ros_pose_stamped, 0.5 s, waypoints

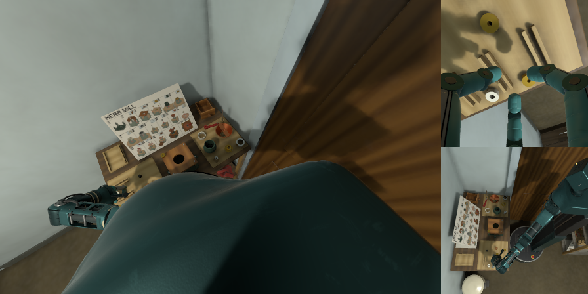R 427 325 873, 0 0 -100, -53 85 0, 38, tips 0 -28 152, 23 13 152, -24 14 152. Base. Camera 83 -34 1637, 38 -25 -89, -55 -84 0
pose: {position: {x: 0.4271, y: 0.3248, z: 0.8733}, orientation: {x: 0.273, y: -0.962, z: 0.002, w: 0.001}}
gripper: {position: 0.0378}
thumb: {thumb_x: 0.0000, thumb_y: -0.0275, thumb_z: 0.1521}
index: {index_x: 0.0232, index_y: 0.0134, index_z: 0.1520}
middle: {middle_x: -0.0236, middle_y: 0.0136, middle_z: 0.1520}
base: {forward: 0.0000, left: 0.0000, turn_left: 0.000}

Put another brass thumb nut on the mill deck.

pose: {position: {x: 0.4272, y: 0.3250, z: 0.8642}, orientation: {x: 0.274, y: -0.962, z: 0.002, w: 0.001}}
gripper: {position: 0.0379}
thumb: {thumb_x: 0.0000, thumb_y: -0.0276, thumb_z: 0.1521}
index: {index_x: 0.0231, index_y: 0.0137, index_z: 0.1520}
middle: {middle_x: -0.0238, middle_y: 0.0136, middle_z: 0.1519}
